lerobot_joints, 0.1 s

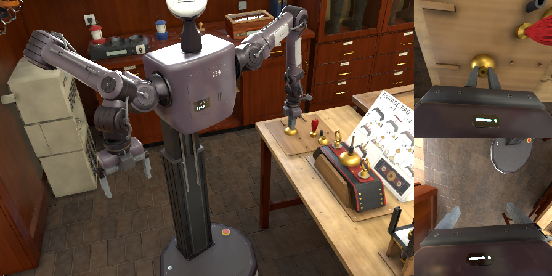R joints 28 136 -15 133 -73 41 122, 284 -393 408, 0 0 -100, 0 100 0, 110. L joints 23 109 -118 100 3 8 -32, 4 579 36, 0 0 -100, 92 -39 0, 21. Torso joints 836. Base. Camera 1049 -622 1061, -69 45 -57, 59 81 -7
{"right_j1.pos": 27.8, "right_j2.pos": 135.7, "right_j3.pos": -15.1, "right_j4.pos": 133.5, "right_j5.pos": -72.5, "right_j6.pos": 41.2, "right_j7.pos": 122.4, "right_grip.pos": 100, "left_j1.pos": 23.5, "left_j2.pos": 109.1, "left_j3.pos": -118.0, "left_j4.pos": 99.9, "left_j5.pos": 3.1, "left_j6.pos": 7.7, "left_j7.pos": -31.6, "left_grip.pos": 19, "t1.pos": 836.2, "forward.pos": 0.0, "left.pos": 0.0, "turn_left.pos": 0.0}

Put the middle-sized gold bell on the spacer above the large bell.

{"right_j1.pos": 27.8, "right_j2.pos": 135.7, "right_j3.pos": -15.2, "right_j4.pos": 133.5, "right_j5.pos": -72.5, "right_j6.pos": 41.2, "right_j7.pos": 122.4, "right_grip.pos": 100, "left_j1.pos": 23.4, "left_j2.pos": 109.4, "left_j3.pos": -117.8, "left_j4.pos": 100.2, "left_j5.pos": 3.0, "left_j6.pos": 7.7, "left_j7.pos": -31.7, "left_grip.pos": 0, "t1.pos": 836.3, "forward.pos": -0.1, "left.pos": 0.1, "turn_left.pos": 0.0}
